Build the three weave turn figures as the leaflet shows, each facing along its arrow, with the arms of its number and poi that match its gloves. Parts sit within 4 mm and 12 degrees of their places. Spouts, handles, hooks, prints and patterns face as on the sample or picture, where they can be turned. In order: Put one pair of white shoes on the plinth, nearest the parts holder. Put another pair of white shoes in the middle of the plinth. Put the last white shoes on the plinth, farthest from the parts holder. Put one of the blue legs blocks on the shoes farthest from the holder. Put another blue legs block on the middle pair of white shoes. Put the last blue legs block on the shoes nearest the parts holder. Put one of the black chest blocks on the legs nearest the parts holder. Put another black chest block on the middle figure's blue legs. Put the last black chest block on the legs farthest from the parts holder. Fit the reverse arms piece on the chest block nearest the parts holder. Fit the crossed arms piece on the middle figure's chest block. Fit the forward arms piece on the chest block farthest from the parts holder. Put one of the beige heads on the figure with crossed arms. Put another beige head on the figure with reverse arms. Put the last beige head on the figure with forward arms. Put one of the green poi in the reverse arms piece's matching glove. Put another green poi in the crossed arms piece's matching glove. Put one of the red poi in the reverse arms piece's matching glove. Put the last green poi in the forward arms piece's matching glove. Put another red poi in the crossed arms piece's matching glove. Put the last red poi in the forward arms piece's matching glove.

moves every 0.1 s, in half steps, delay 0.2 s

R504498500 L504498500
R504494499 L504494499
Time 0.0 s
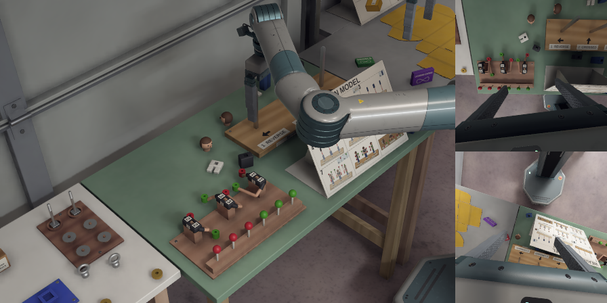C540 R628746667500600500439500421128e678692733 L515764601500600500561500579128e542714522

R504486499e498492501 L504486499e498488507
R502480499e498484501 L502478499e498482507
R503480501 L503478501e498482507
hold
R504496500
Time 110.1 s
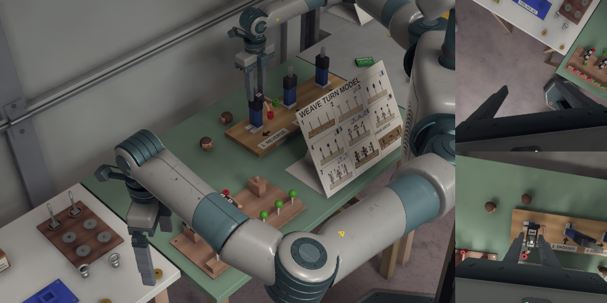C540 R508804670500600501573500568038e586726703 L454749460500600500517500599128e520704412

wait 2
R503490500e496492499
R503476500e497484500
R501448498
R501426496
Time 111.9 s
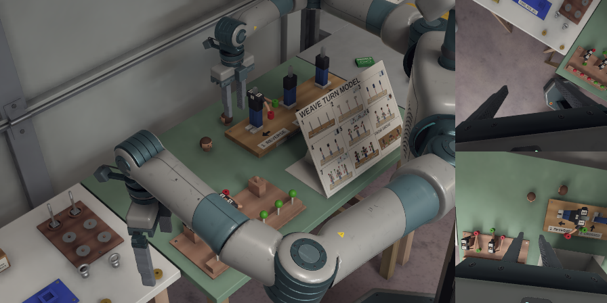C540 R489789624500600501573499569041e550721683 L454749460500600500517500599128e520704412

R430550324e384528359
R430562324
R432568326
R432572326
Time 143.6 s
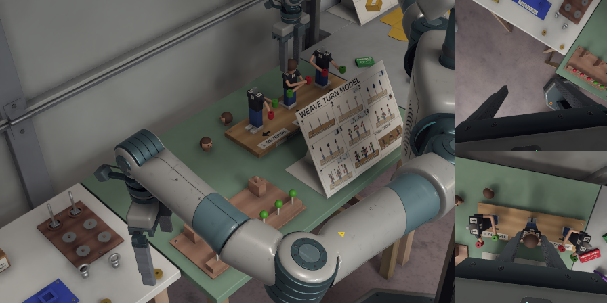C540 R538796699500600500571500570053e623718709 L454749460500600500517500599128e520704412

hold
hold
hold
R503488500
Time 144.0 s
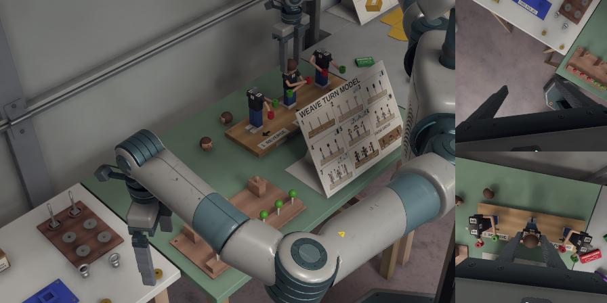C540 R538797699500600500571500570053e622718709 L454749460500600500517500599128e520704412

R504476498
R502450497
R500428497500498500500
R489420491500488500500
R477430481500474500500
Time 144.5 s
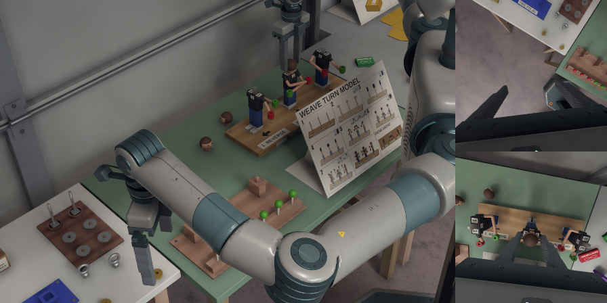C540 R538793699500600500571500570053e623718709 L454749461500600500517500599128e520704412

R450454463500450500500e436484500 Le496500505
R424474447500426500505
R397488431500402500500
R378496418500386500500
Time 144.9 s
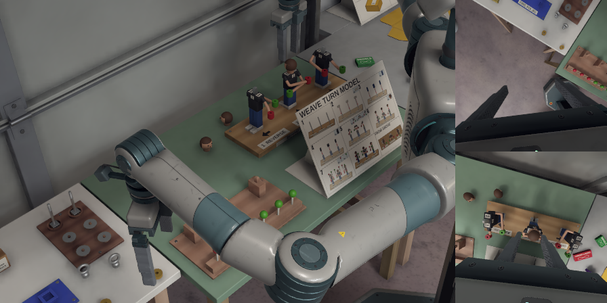C540 R534783696500600499559501581053e616716709 L454749460500600500517500599128e520704412

R369504408502374501500
R364514404502368501500e339494464
R362534403502366501500e341502455
R362556403500366500500e342512445
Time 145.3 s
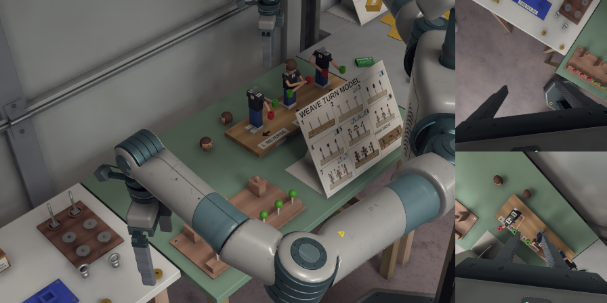C540 R515783684500600500502500600058e594714706 L453749460500600500517500599128e520704412

R362582403499366502500e340526434
R363604406499366502500e346542423
R364618407500368503500e348554412
R371626412500374503500e357560404
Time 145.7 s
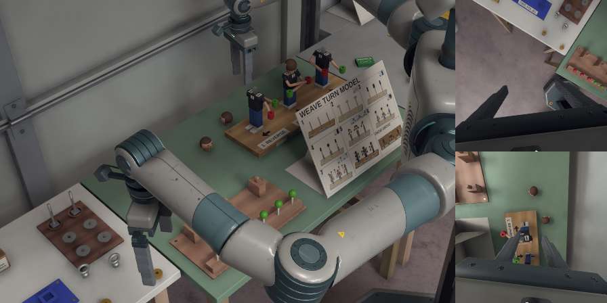C540 R496790670501600500443501582058e575715699 L454749460500600500517500599128e520704412

R390626423500392503500
R412620437500412503500
R441604458500440503500
R465584477500464503500
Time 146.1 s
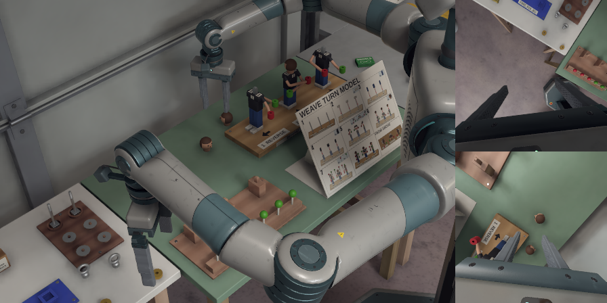C540 R475809657501600500404501527058e553724686 L453750460500600500517500599128e520704411

R486558492500482503500
R497534498
R500516500
R502506501
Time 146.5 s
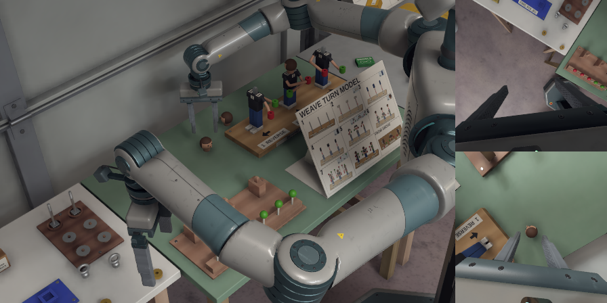C540 R467824651501600500400501500058e544732677 L453749460500600500517500599128e520704411

hold
hold
hold
hold
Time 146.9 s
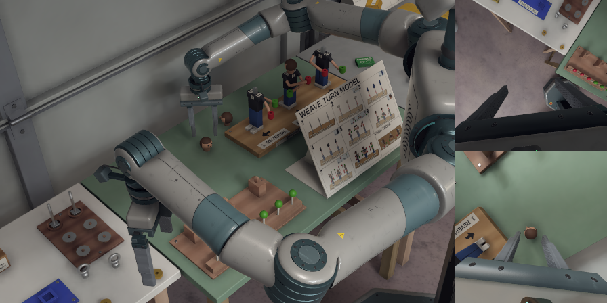C540 R466825651500600500400500499058e544733677 L454749460500600500517500599128e520704411

hold
R503498502
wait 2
R504510501
R504524501
R504538501502498501500
R503544500
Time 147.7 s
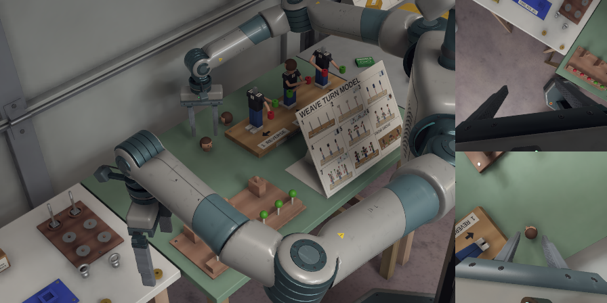C540 R467827651500600500400500499058e544734677 L454749460500600500517500599128e520704411

R503546500
R503542500
R502534501
R502524501
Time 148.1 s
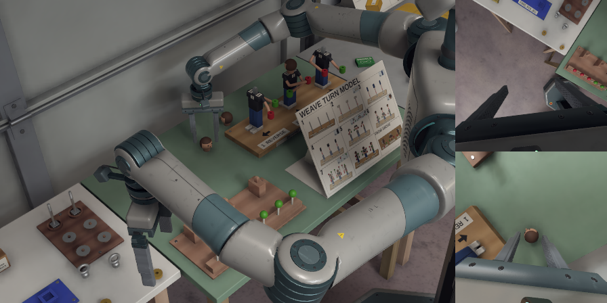C540 R467834651500600500400500498058e544737675 L453749460500600500517500599128e520704411

R503514500
hold
hold
R503498500500500500473
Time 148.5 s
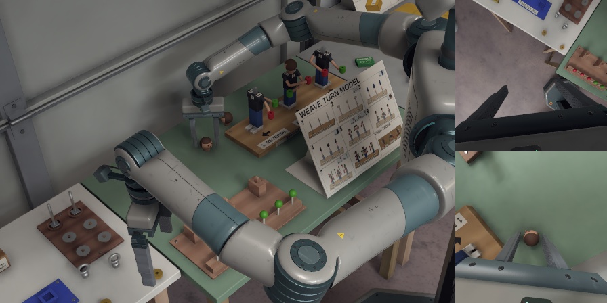C540 R467837651500600500400500498058e544739675 L454749460500600500517500599128e520704411

hold
hold
hold
hold
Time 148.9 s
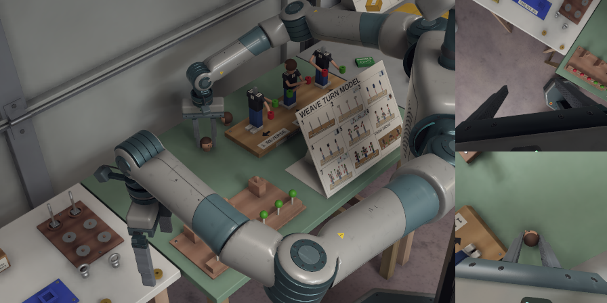C540 R467837651500600500400500498039e544739675 L454749460500600500517500599128e520704411

hold
R502494501
R504486501500502500500
R512464504500512500500
R524440512499524502500
R545406521499548502500
R568378531497572500500
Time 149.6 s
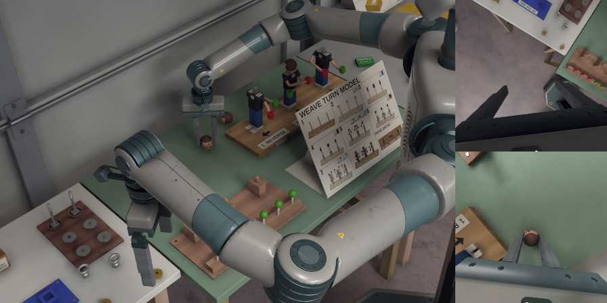C540 R468833652500600501400500503039e545737677 L453750460500600500517500599128e520704411

R590354541498598499500
R608342548498616499500e599422581
R617338552498626499500e607420578
R621338553498630499500e614426573
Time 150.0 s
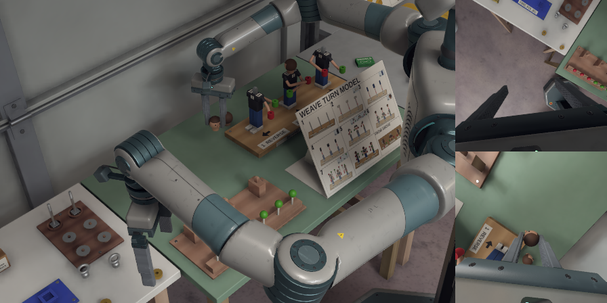C540 R477816656499600500408499539039e553730685 L454749460500600500517500599128e520704411

R620350552497630498500e612436561 Le495500506
R614368550497624498500
R599408543497608498500
R582450535500588497500
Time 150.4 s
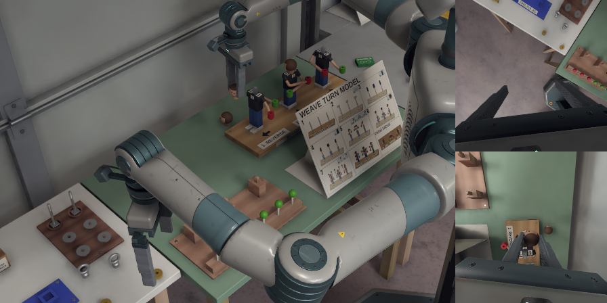C540 R497790665499600500461499592039e576716700 L454749460500600500517500599128e520704411

R557492525500560497500
R534518515501538498500
R518526507
R509522502500508500500
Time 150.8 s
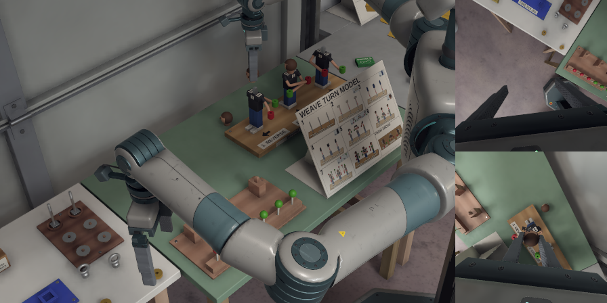C540 R508785670499600500500500600039e587714704 L454749460500600500517500599128e520704412

hold
hold
hold
hold
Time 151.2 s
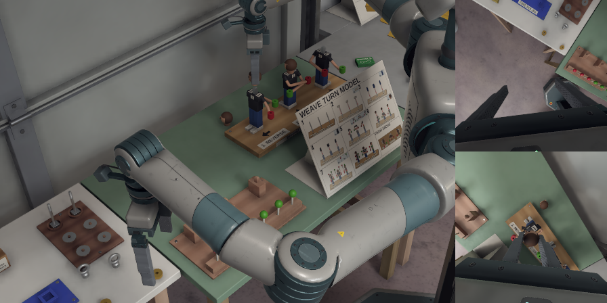C540 R509788671500600500504500600039e587715704 L454749460500600500517500599128e520704412

R501498498
hold
R500498497
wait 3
R501498498
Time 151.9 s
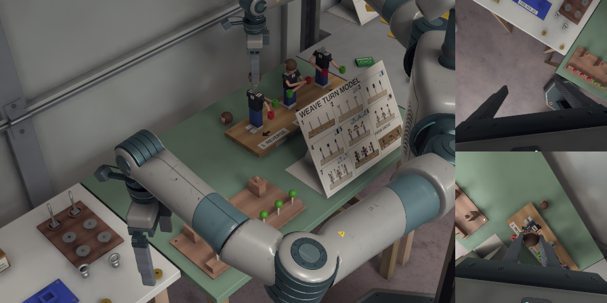C540 R508788670500600500504500600039e587716704 L454749460500600500517500599128e520704412

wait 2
R504508498500504500500
R504518498500508500500
R504528498
R504532498
R503532500
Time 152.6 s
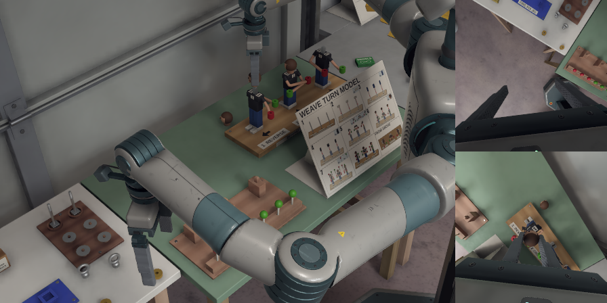C540 R508789670500600500505500600039e587716704 L454749460500600500517500599128e520704412

R501532498
R501526498
R501518498500500500513
hold
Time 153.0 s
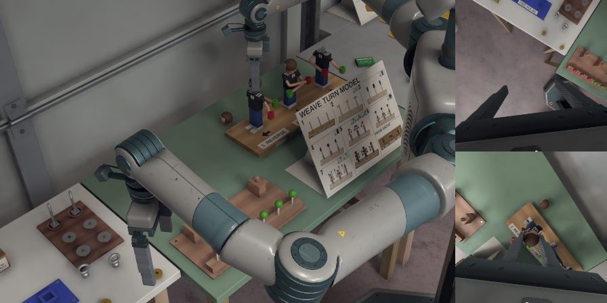C540 R509795670500600500507500600039e587718704 L454749460500600500517500599128e520704412

hold
hold
hold
hold
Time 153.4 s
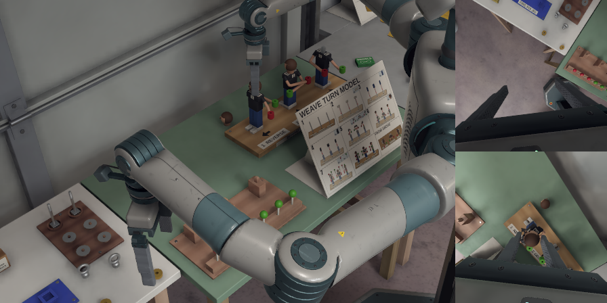C540 R508797670500600500507500600052e586719704 L454749460500600500517500599128e520704412

hold
R501490498
R501478498
R501450498
R499424502e494470498 Le498500503
R484416510500504500500
R463426521500508500505
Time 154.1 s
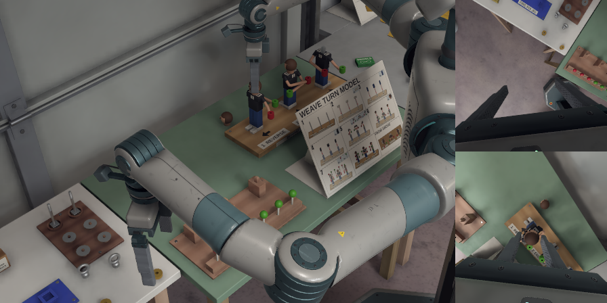C540 R508791670500600500507500600052e587717704 L454749460500600500517500599128e520704412

R430476539500512500500
R402528555500516500500
R389580562500518500500
R393610560500518500500
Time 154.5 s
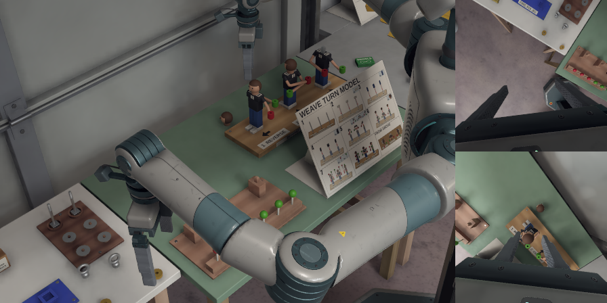C540 R499784675500600500513500599057e581714702 L454749460500600500517500599128e520704412

R420628546502514501500
R449634531e441554468
R476632517503504502500
R492626507
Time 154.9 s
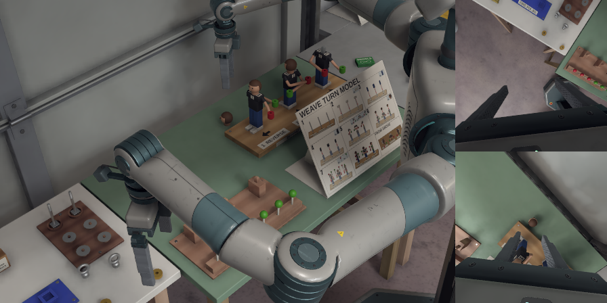C540 R485803683501600499521501598057e568721696 L453750460500600500517500599128e520704411

R499610502
R501590498
R500560500
R501534498
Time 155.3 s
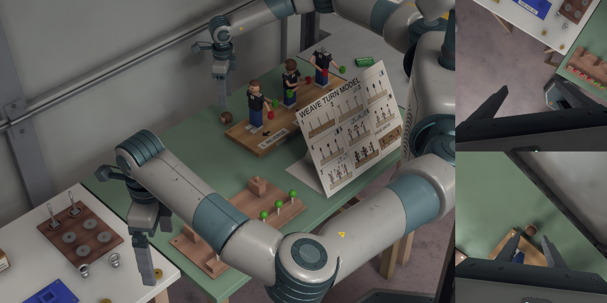C540 R484819684500600500522500598057e566727694 L454749460500600500517500599128e520704411

hold
R503504500
hold
hold
